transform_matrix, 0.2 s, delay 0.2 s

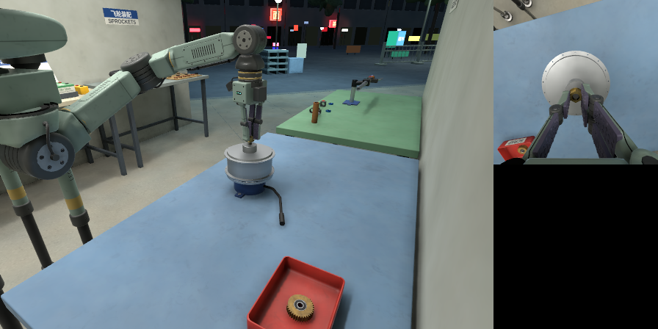R 662 287 980, 0 0 -100, 48 88 0, 18. Base. Camera 851 -433 1234, -24 87 -43, 96 26 0
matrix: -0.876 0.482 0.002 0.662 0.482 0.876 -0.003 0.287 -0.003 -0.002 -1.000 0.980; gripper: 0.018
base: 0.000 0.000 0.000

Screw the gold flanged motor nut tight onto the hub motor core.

matrix: -0.877 0.481 0.002 0.663 0.481 0.877 -0.004 0.287 -0.004 -0.003 -1.000 0.975; gripper: 0.000
